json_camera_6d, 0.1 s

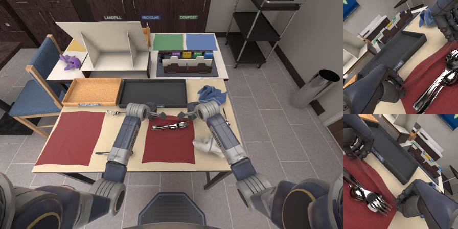R 104 17 804, 0 57 82, -22 -80 56, 0, tips 15 39 124, 22 50 126, 4 48 125, -12 47 122, -28 49 110. L -102 17 821, 0 56 83, -20 81 -55, 3, tips 15 -37 125, 21 -57 126, 4 -54 125, -13 -48 122, -28 -50 110. Base. Head 0 56. Camera 707, 0 -56 -83
{"right": {"position": [0.104, 0.017, 0.804], "rotation": [-0.976, 0.181, -0.122, -0.218, -0.801, 0.558], "gripper": 0.000, "thumb": [0.015, 0.039, 0.124], "index": [0.022, 0.050, 0.126], "middle": [0.004, 0.048, 0.125], "ring": [-0.012, 0.047, 0.122], "little": [-0.028, 0.049, 0.110]}, "left": {"position": [-0.102, 0.017, 0.821], "rotation": [0.980, 0.162, -0.115, -0.199, 0.809, -0.552], "gripper": 0.003, "thumb": [0.015, -0.037, 0.125], "index": [0.021, -0.057, 0.126], "middle": [0.004, -0.054, 0.125], "ring": [-0.013, -0.048, 0.122], "little": [-0.028, -0.050, 0.110]}, "base": [0.000, 0.000, 0.000], "head": [0.000, 0.979]}

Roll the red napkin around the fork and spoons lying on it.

{"right": {"position": [0.104, 0.016, 0.804], "rotation": [-0.976, 0.181, -0.122, -0.218, -0.801, 0.558], "gripper": 0.000, "thumb": [0.016, 0.049, 0.121], "index": [0.021, 0.042, 0.123], "middle": [0.004, 0.046, 0.124], "ring": [-0.012, 0.048, 0.122], "little": [-0.028, 0.049, 0.110]}, "left": {"position": [-0.102, 0.024, 0.825], "rotation": [0.980, 0.164, -0.114, -0.200, 0.805, -0.559], "gripper": 0.000, "thumb": [0.015, -0.045, 0.125], "index": [0.021, -0.052, 0.126], "middle": [0.004, -0.049, 0.125], "ring": [-0.013, -0.047, 0.122], "little": [-0.028, -0.049, 0.110]}, "base": [0.000, 0.000, 0.000], "head": [-0.001, 0.979]}
